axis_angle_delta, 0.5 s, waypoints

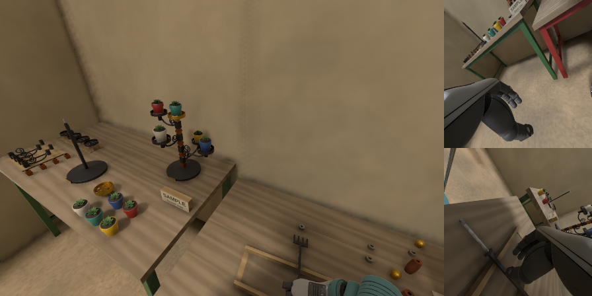R 330 -296 704, 19 -15 -97, 62 78 0, 27, tips 15 26 125, 21 68 125, 4 68 125. L 95 419 611, 0 0 -100, -100 0 0, 49, tips 15 -15 124, 21 -79 126, 4 -79 125. Base. Head -15 31. Camera 175 -24 1335, 83 -23 -51, -26 -96 0

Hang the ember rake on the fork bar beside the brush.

right position: 0.6 -0.6 -3.6; rotation: 0.74 -0.16 0.65 0.7; gripper: 2.8; thumb: 0.0 0.0 0.0; index: 0.0 0.0 0.0; middle: 0.0 0.0 0.0
left thumb: 0.0 0.1 0.0; index: 0.0 0.0 0.0; middle: 0.0 0.0 0.0
base: 0.0 0.0 0.0
head: 0.1 0.0
